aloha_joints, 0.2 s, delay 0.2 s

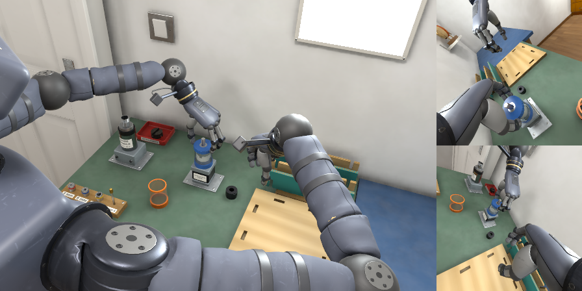R joints 68 60 -64 107 80 -62 1, 541 -218 199, 0 0 -100, 73 69 0, 50, tips 15 14 124, 24 79 125, 6 79 125, -10 41 66, -21 39 60. L joints 79 14 -82 56 109 -66 -56, 617 -12 146, 0 -1 -100, 2 100 -1, 51, tips 17 -13 125, 24 -79 126, 5 -78 125, -10 -43 56, -22 -42 51. Torso joints 729. Base. Camera -115 -455 849, 68 37 -64, 49 -87 2
[1.384, 0.244, -1.431, 0.983, 1.901, -1.145, -0.984, 0.53, 0.017, -0.013, 0.125, 0.024, -0.079, 0.126, 0.005, -0.078, 0.125, -0.010, -0.043, 0.056, -0.022, -0.042, 0.051, 1.182, 1.040, -1.120, 1.871, 1.405, -1.089, 0.016, 0.52, 0.015, 0.014, 0.124, 0.024, 0.079, 0.125, 0.006, 0.079, 0.125, -0.010, 0.041, 0.066, -0.021, 0.039, 0.060, 0.729, 0.000, 0.000, 0.000]

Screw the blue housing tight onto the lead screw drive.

[1.412, 0.281, -1.436, 1.064, 1.869, -1.112, -0.864, 0.68, 0.016, -0.007, 0.125, 0.024, -0.086, 0.126, 0.006, -0.086, 0.125, -0.010, -0.041, 0.060, -0.021, -0.039, 0.054, 1.182, 1.041, -1.120, 1.874, 1.404, -1.090, 0.018, 0.52, 0.016, 0.014, 0.124, 0.024, 0.079, 0.125, 0.006, 0.079, 0.125, -0.010, 0.041, 0.065, -0.021, 0.039, 0.059, 0.729, 0.000, 0.000, 0.000]
